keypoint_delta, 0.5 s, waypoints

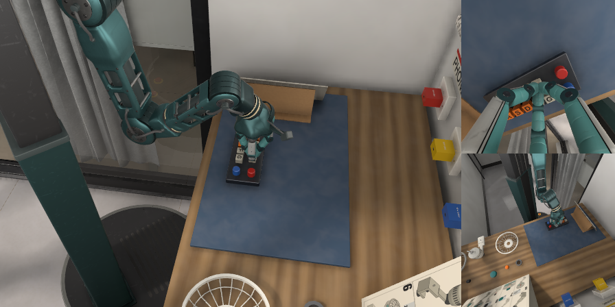R 50 872 772, 0 100 0, -93 0 -37, 0, tips 0 -6 153, 6 3 153, -6 4 152. Base. Camera 932, -1 75 66, 100 1 0

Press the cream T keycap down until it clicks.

R500502501540500519459500480t500531477i463479464m534480467 B500500500
